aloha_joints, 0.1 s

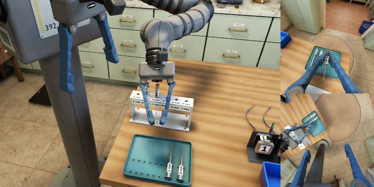R joints 108 37 -83 118 -111 122 -150, 399 -115 327, 0 0 -100, 19 -98 0, 124. L joints 62 44 -79 132 60 -73 -119, 475 22 139, 49 -51 -71, -75 -65 -6, 11. Camera 777 -346 590, -56 56 -60, 71 70 -1
[1.089, 0.775, -1.381, 2.309, 1.045, -1.281, -2.077, 0.09, 1.879, 0.646, -1.443, 2.063, -1.939, 2.137, -2.611, 1.00]

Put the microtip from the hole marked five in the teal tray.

[1.215, 0.639, -1.443, 2.173, 1.318, -1.435, -2.079, 0.00, 1.878, 0.647, -1.442, 2.064, -1.939, 2.136, -2.611, 1.00]
